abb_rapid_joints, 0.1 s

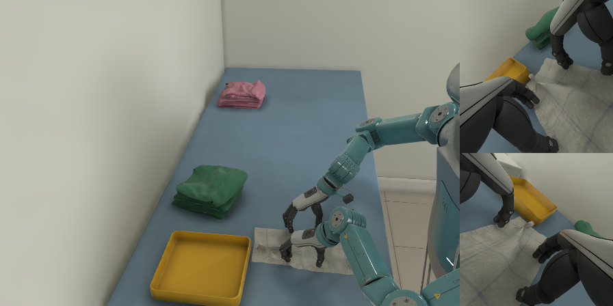R joints 50 52 -59 126 27 -76 69, 482 -189 34, 4 11 -99, 100 -2 4, 60, tips 15 9 125, 21 84 125, 4 85 126. L joints 68 13 -78 99 28 -74 64, 499 -62 30, -1 -11 -99, -93 36 -3, 69, tips 15 -5 124, 22 -88 125, 4 -88 125. Torso joints 250. Base. Camera 659 904 966, 3 -86 -52, -100 -1 -4
T_ROB_R: MoveAbsJ [50.0,51.8,-58.8,126.3,27.0,-76.1,69.2], vmax, fine, tool0;
T_ROB_R: g_MoveTo 60.1;
T_ROB_R: Set_thumb [14.9,9.4,124.8];
T_ROB_R: Set_index [21.2,84.4,125.5];
T_ROB_R: Set_middle [4.2,84.6,125.6];
T_ROB_L: MoveAbsJ [68.1,13.0,-78.2,99.5,28.4,-74.1,63.7], vmax, fine, tool0;
T_ROB_L: g_MoveTo 68.9;
T_ROB_L: Set_thumb [15.3,-4.5,124.4];
T_ROB_L: Set_index [21.5,-88.4,125.3];
T_ROB_L: Set_middle [4.1,-88.5,125.3];
Set_torso [250.1];
Set_base [0.0,0.0,0.0];

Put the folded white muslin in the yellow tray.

T_ROB_R: MoveAbsJ [50.0,51.6,-58.9,126.0,26.7,-76.1,69.4], vmax, fine, tool0;
T_ROB_R: g_MoveTo 60.5;
T_ROB_R: Set_thumb [15.0,9.2,124.8];
T_ROB_R: Set_index [21.2,84.1,125.5];
T_ROB_R: Set_middle [4.3,84.4,125.6];
T_ROB_L: MoveAbsJ [68.0,12.7,-78.3,99.2,28.1,-73.9,63.8], vmax, fine, tool0;
T_ROB_L: g_MoveTo 69.2;
T_ROB_L: Set_thumb [15.4,-5.0,124.3];
T_ROB_L: Set_index [21.4,-88.6,125.3];
T_ROB_L: Set_middle [4.1,-88.7,125.3];
Set_base [0.1,-0.1,0.0];
